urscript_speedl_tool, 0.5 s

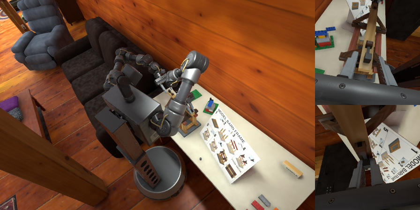R 38 1056 756, 32 82 -47, 83 0 56, 13. L -114 1056 982, 46 58 -68, -83 0 -56, 41. Base. Camera 2105, -15 77 62, 98 19 0

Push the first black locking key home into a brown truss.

speedl(in_tool([0.000, 0.000, 0.000, 0.00, 0.00, 0.00]), a=5) # right
rq_move(252) # right
speedl(in_tool([0.000, 0.000, 0.000, 0.00, 0.00, 0.00]), a=5) # left
rq_move(253) # left
set_base([0.000, 0.000, 0.000])
